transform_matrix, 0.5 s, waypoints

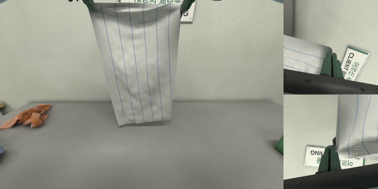R 700 -153 541, 92 1 -40, -15 94 -31, 2. L 695 172 543, 91 1 -41, 41 1 91, 2. Base. Head 0 24. Camera 245 0 412, 91 0 -41, 0 -100 0
right matrix: -0.374 -0.146 0.916 0.700 -0.343 0.939 0.010 -0.153 -0.862 -0.310 -0.401 0.541; gripper: 0.002
left matrix: -0.014 0.407 0.913 0.695 1.000 0.014 0.009 0.172 -0.009 0.913 -0.407 0.543; gripper: 0.002
base: 0.000 0.000 0.000
head: -0.002 0.422

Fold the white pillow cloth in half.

right matrix: -0.347 -0.137 0.928 0.700 -0.343 0.939 0.011 -0.155 -0.873 -0.314 -0.373 0.530
left matrix: -0.014 0.377 0.926 0.695 1.000 0.015 0.009 0.173 -0.010 0.926 -0.377 0.562; gripper: 0.000
